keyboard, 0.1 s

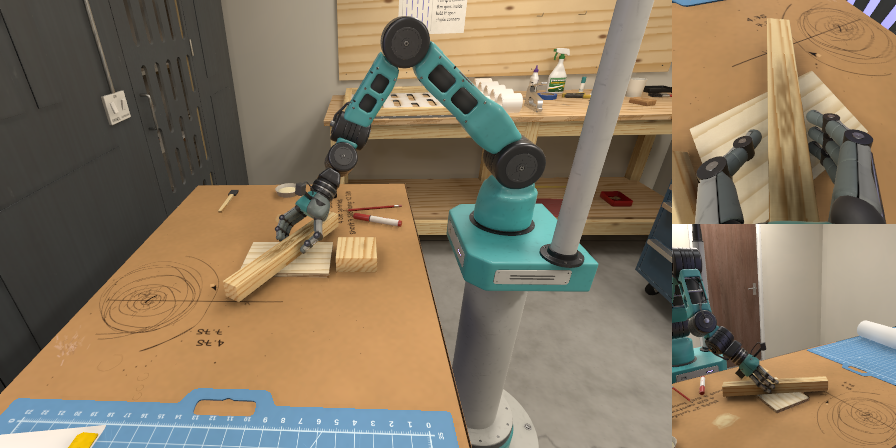R -113 461 770, -50 67 -55, -81 -15 57, 49, tips 0 -31 122, 19 30 123, 0 32 123, -19 31 124. Camera 506, -2 48 88, 100 3 0

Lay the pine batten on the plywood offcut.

> r1 z5 thumb 0 -3 0 index 0 2 0 middle 0 3 0 ring 0 3 0
